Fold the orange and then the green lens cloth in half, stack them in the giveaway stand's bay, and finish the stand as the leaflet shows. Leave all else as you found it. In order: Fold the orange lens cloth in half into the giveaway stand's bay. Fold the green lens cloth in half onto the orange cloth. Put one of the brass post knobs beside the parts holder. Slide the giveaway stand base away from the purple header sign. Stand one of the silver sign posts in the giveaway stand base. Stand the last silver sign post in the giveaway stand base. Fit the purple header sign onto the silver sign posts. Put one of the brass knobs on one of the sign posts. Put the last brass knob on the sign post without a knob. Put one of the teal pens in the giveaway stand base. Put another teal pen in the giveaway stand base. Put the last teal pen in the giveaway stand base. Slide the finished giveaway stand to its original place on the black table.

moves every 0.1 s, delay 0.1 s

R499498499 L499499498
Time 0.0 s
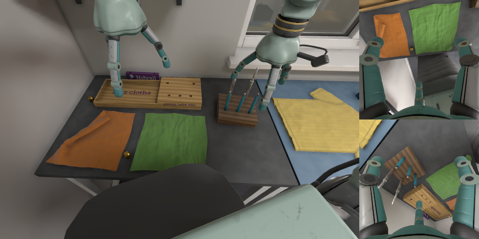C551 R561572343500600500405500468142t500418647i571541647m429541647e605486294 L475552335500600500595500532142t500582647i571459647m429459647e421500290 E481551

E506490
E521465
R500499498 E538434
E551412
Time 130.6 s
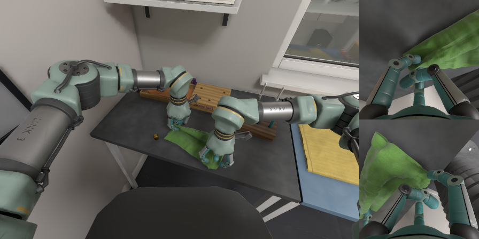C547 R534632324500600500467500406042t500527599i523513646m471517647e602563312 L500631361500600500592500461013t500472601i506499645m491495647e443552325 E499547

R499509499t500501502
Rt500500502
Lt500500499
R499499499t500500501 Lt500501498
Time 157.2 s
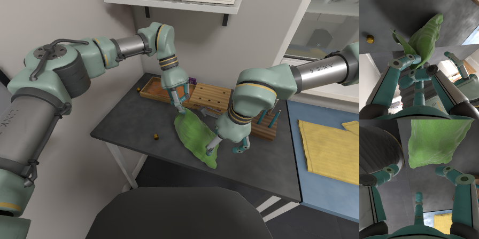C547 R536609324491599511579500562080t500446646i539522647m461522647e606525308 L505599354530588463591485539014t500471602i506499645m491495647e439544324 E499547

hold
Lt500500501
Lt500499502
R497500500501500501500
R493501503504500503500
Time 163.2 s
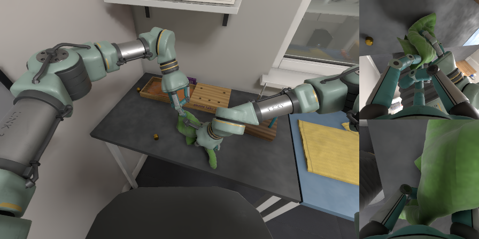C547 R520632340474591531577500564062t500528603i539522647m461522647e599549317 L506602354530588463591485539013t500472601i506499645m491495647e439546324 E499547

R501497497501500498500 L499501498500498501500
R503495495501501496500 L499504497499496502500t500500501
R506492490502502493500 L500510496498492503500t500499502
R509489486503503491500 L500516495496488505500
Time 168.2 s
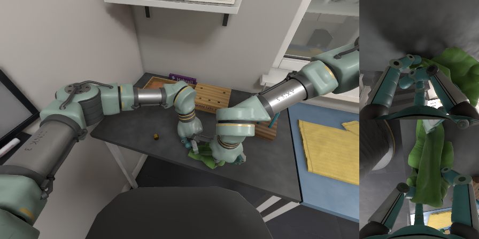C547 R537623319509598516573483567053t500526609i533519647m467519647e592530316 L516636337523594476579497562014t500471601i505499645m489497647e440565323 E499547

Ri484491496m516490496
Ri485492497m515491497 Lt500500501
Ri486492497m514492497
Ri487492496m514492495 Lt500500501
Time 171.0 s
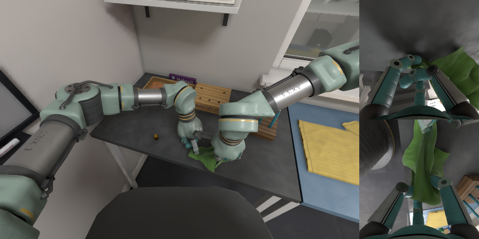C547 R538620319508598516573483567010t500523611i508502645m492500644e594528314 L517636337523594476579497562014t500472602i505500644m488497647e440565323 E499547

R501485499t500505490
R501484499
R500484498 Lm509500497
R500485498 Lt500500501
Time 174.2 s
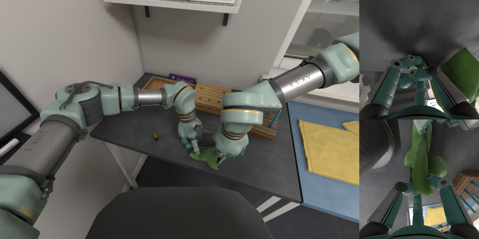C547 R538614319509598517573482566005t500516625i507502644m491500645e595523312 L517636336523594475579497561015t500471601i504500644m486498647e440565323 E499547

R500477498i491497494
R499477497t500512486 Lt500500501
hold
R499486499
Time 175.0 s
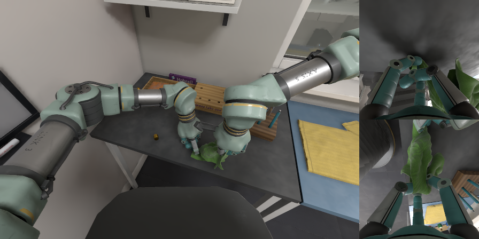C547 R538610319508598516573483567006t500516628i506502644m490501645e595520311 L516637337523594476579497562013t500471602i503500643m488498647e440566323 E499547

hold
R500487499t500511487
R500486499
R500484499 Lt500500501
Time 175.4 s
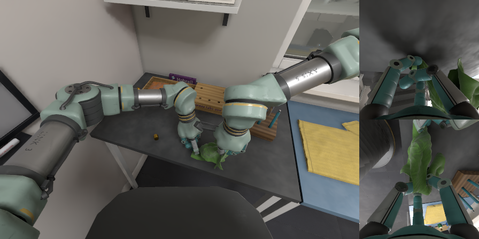C547 R538610319508598516573483567005t500515628i506502644m490501645e596520311 L516637337523594476579497562013t500471601i503500643m488498647e440566323 E499547

R499483499t500511488
R499481498
R499480498
R499480498
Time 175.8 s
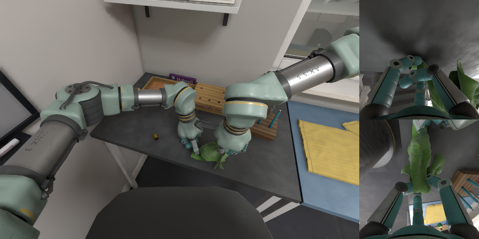C547 R538609319508598516573483567005t500515630i506502644m490501645e596520310 L517637337523594476579497562014t500471602i503500643m487498647e440566323 E499547

R499480498 Lt500500499
R499480498
hold
hold
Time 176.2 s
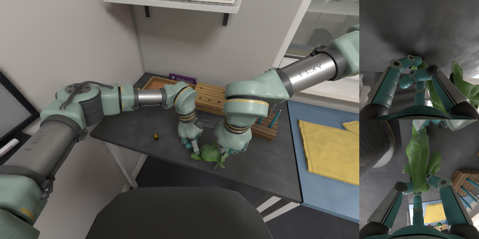C547 R538608319508598516573483567004t500513632i507501644m490501645e596519310 L517637336523594475579497561014t500471602i503500643m487498647e440566323 E499547

Rt500513483
Lt500500501
hold
Rt500513486
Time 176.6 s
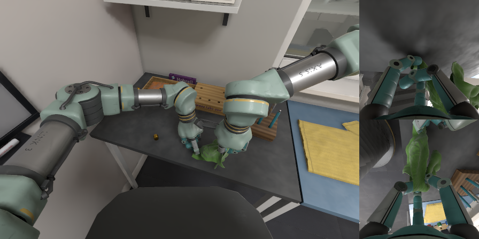C547 R538607319508598516573483567004t500513632i507501644m490501645e596518309 L517637336523594476579497561014t500471601i503500643m487498647e440565323 E499547

Rt500513487
R500481499
R500480499 Lt500500499
R499478499 Lt500501498
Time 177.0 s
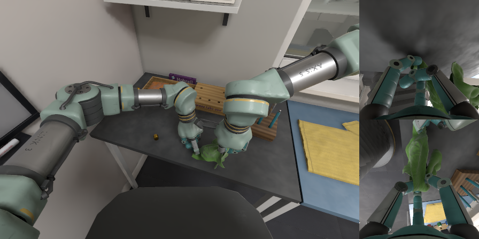C547 R538607319508598516573483567004t500513633i507501644m490501645e596518309 L517637336523594476579497561014t500471602i503500643m487498647e440566323 E499547

R499476498 Lt500501499
R499475498t500513486
R499463497
R499464497 Lt500500501
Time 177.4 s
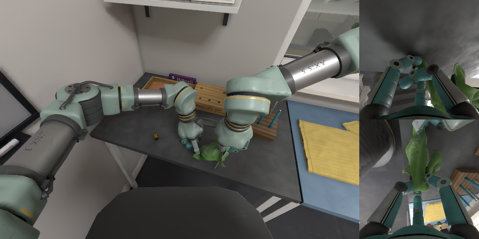C547 R538606319508598516573483567004t500512634i508501644m490501645e596517309 L517637336523594475579497561014t500472601i503499643m486500647e440565323 E499547

R499471496t500511485
Lt500499501
Rt500511484
hold
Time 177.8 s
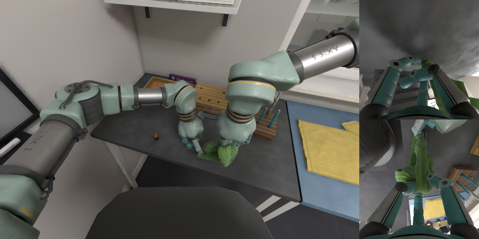C547 R538600320508598517572483567005t500516630i508505645m493501644e598514309 L518636337524594476579496562019t500472602i503498644m480506645e441566324 E499547

Rt500511487 Lt500500499
hold
hold
R500492499t500511488 L494504503501499502500
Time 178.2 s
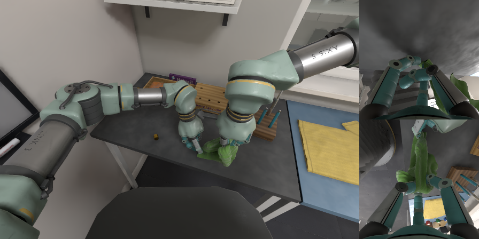C547 R538599320508598516573483567005t500515629i508506645m493501644e597513307 L517635337524594475579496561020t500471601i503498644m480506645e440565323 E499547

R500493501 L494500505502499503500
R500495504 L493492508503499504500t500500501
R500497506 L493485511504499505500
R500499508t500510487 L492478513504499505500
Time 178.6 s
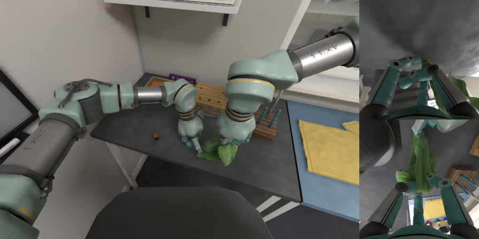C547 R538599321508598516572483567005t500516630i507506645m493501644e597513307 L517634338523595477579496561019t500471601i503498644m481505646e440564324 E499547

R500500509t500510486 L493475513504500505500
R499501510t500510486 L494472513504500505500
R498504510t500508486 L496470511504500504500t500500499
R499510509t500508485 L497474509504500503500
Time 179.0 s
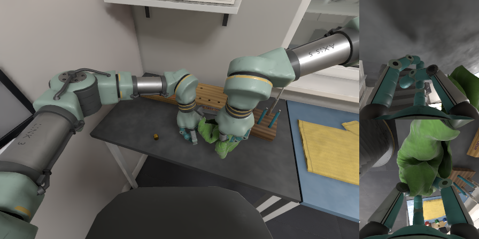C547 R538599324508598517573483566007t500519625i507506644m493501643e597514307 L515627342518597481579498561012t500472602i505497645m492498645e441557325 E499547

R499509506 L497481507
R500512504t500508488 L498488504
L499494501
L499497499500500501500t500500501
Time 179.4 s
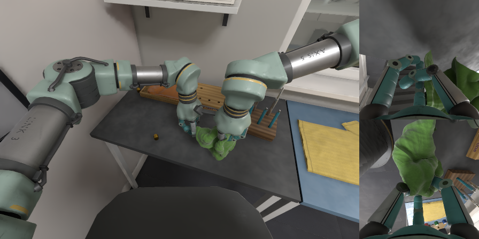C547 R538602327508598517573483567008t500519623i507506644m493501643e597516309 L514620346515598484579498561012t500471601i506497645m493498645e442551325 E499547

Rt500508489
hold
hold
R499499499
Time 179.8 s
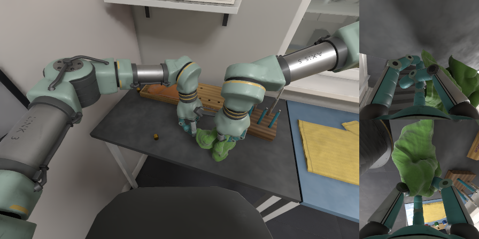C547 R538604327508598517573483567008t500519624i507506644m493501643e597517309 L514620346514598484579498561012t500471602i506497645m493498645e442550325 E499547

Rt500508488 Lt500500499
Rt500508487
hold
Rt500508486
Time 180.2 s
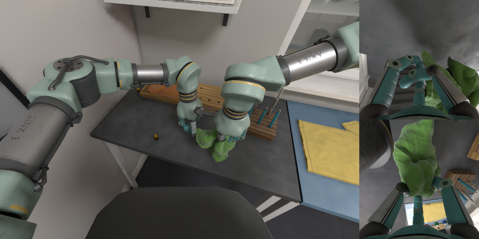C547 R538604327508598517573483566008t500520623i507506644m493501643e597517309 L514620346514598484579498561012t500471602i506497645m493498645e442550325 E499547

Rt500508485
Rt500508484 Lt500500501
hold
Rt500508488
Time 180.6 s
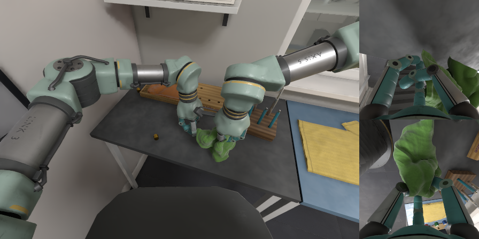C547 R538604327508598517573483566008t500520622i506507644m493501643e596517309 L514620346514598484579498561012t500471601i506497645m493498645e442550325 E499547

hold
hold
Lt500500499
hold
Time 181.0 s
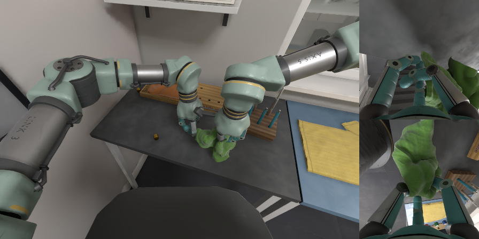C547 R538604327508598517573483567009t500521621i506507644m492500643e596517309 L514620346514598484579498561012t500472602i506497645m493498645e442550325 E499547

Rt500507488
hold
Rt500507487
Rt500506487 Lt500500501
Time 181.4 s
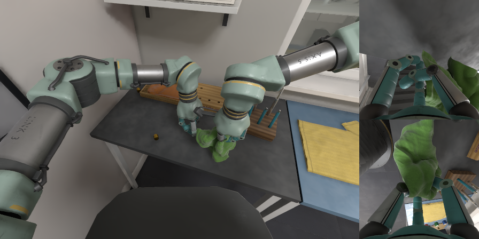C547 R538604327508598517573483567009t500522619i507507644m493499643e596517309 L514620346514598484579498561012t500471601i506497645m493498645e442550325 E499547

Rt500506486
Rt500506485
Rt500506485
hold
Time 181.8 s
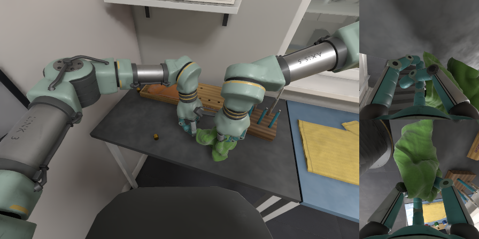C547 R538604327508598517573483567009t500522616i507507644m494499642e596517309 L514620346514598484579498561012t500471602i506497645m493498645e442550325 E499547

Rt500506487 Lt500500499
hold
hold
hold
hold
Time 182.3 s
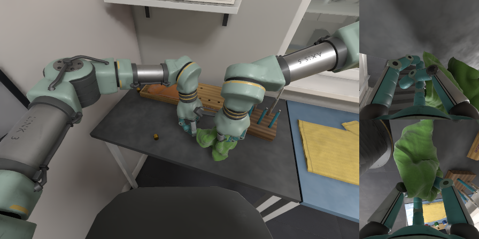C547 R538604327508598517573483567009t500522616i507507644m494499642e596517309 L514620346514598484579498561012t500471601i506497645m493498645e442550325 E499547

Lt500500501
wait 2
R500496500 L497498500501504497500
R502492502 L494497503501509493500
R505485504t500507487 L489495506501518487500t500500499
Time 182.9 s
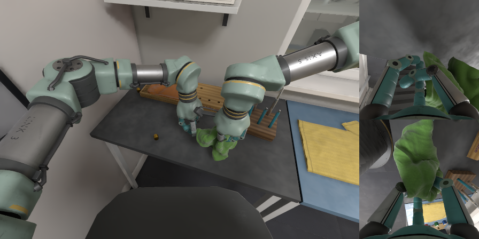C547 R538603327508598517573483567009t500521616i507507644m494499642e596517309 L513620346515598484580497560012t500472602i506497645m493498645e442550325 E499547

R507480507 L485494509502525482500t500501498
R508476508499500500500 L483493511503531477500
R508475509498500501500 L483492512504534474500
R507475508496501502500 L485490513506534472500t500500501
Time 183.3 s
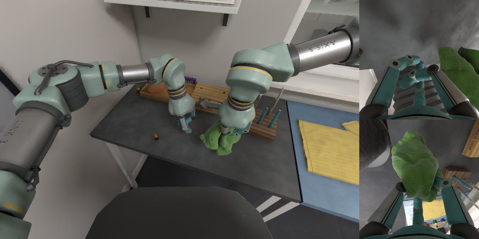C547 R540598330508598516573483567009t500522616i507507644m494499642e599514306 L510618349530593480591479535012t500472600i506497645m493498645e434553324 E499547

R506475508494501503500 L487489512508534470500
R505476508493502503500 L490487512509533469500t500499502
R505476508492502503500e503493494 L491487511509532469500
R505477507492502504500e502494495 L492487511509531470500
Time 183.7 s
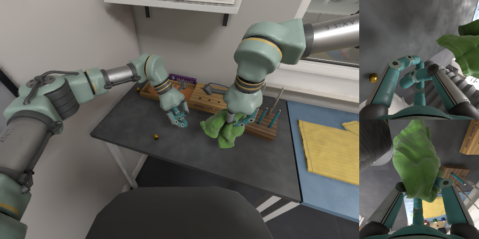C547 R543590332505599510574490566010t500522616i507507644m494499642e603512303 L506614353550582472585447498012t500472602i506497645m493498645e426559322 E499547

R505478506492501504500 L493488510508529471500
R504483505494501503500 L495490507507524476500t500500499
R503487503496501502500t500506488 L497492505505518482500t500501498
R501492501 L498495502504511490500
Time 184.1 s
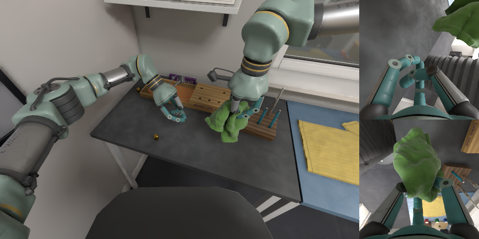C547 R545585335501600502575498566009t500522616i507507644m494499642e605511301 L505612356563567461561426470012t500471602i506497645m493498645e427565321 E499547

R500495500
R499498499499500500500t500506487 L499498498501502498500
R499498499 Lt500499501
Lt500499502
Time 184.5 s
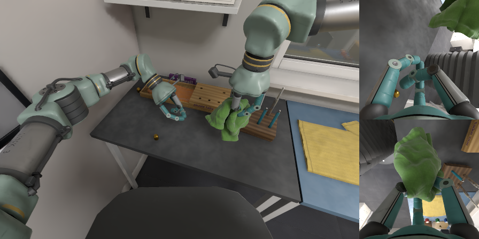C547 R545583335500600500575500566009t500522616i507507644m494499642e605510301 L505611357564564458553423464012t500472601i506497645m493498645e430566322 E499547

hold
Li509494501m492493500
Li509495499
Lt500500499i509494500m491493500
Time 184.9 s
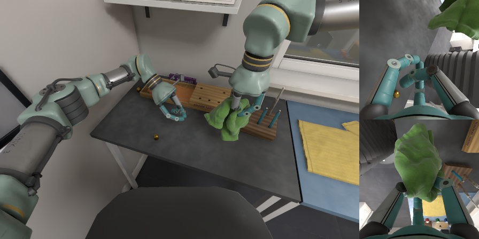C547 R545583335500600500575500566009t500522616i507507644m494499642e605510301 L505611357564564458553423464017t500471603i509495645m491495645e430566321 E499547

Lt500501498i512493501m488493501
Li514492502m487493501
Li512493502m489493502
Lt500500501m493496501
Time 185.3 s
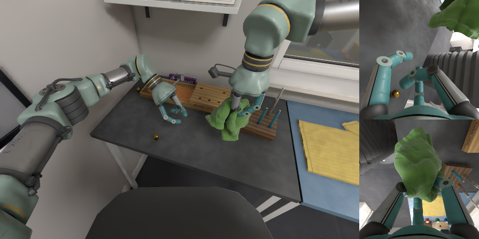C547 R545583335500600500575500566009t500522616i507507644m494499642e605510301 L505611357564564458553423464038t500472601i523487646m477487646e430566322 E499547

hold
hold
Lt500500501
hold
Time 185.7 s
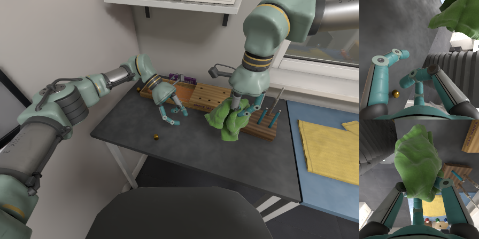C547 R545583335500600500575500566009t500522616i507507644m494499642e605510301 L505611357564564458553423464045t500472602i527484647m472484647e430566322 E499547

hold
hold
hold
hold
